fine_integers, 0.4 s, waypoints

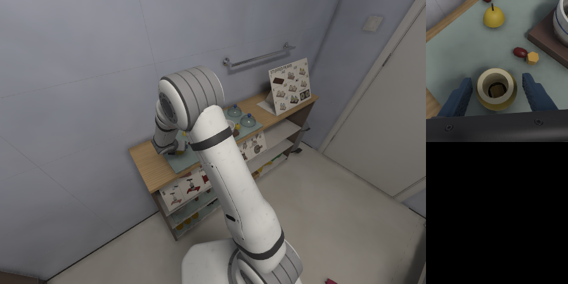R 621 216 859, 64 -17 -75, -26 -97 0, 67. Camera 5 137 1472, 71 -11 -70, -16 -99 0
62063,21579,85943,28293,-3735,10773,6705

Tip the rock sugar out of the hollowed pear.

62099,21614,84091,24525,-3228,16900,6705
